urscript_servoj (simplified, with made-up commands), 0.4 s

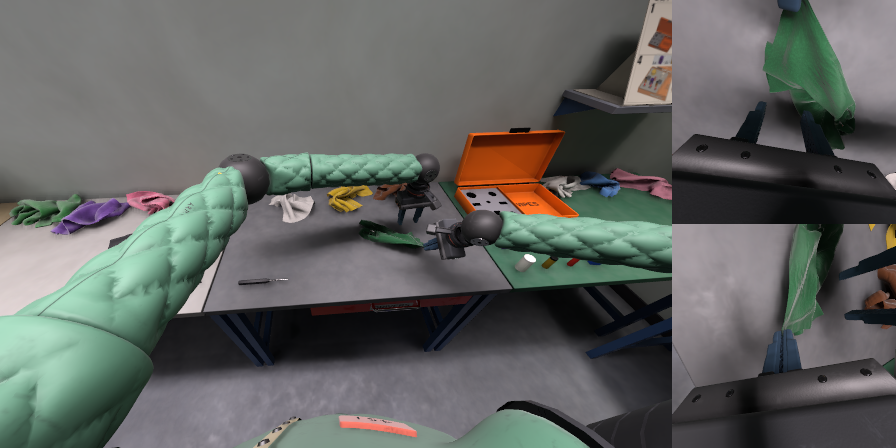R joints 85 81 -109 134 51 -50 -26, 590 -356 871, 46 21 -86, 88 0 47, 2. L joints 82 -4 -94 79 83 -85 -92, 708 -323 883, 0 0 -100, -10 100 1, 49. Torso joints 678. Base. Head -5 44. Camera 144 -15 1440, 71 -6 -70, -9 -100 0
right: servoj([1.4847, 1.4078, -1.8957, 2.3437, 0.8977, -0.8645, -0.4611])
right: rq_move(251)
left: servoj([1.4317, -0.0657, -1.6487, 1.3703, 1.4443, -1.4754, -1.5971])
left: rq_move(141)
set_torso([0.678])
set_base([0.000, 0.000, 0.0000])
set_head([-0.0875, 0.7667])

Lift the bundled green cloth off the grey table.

right: servoj([1.4844, 1.4074, -1.8958, 2.3439, 0.8963, -0.8645, -0.4602])
right: rq_move(255)
left: servoj([1.4160, -0.0927, -1.6772, 1.3419, 1.4334, -1.4417, -1.6888])
left: rq_move(148)
set_base([0.000, 0.000, -0.0001])
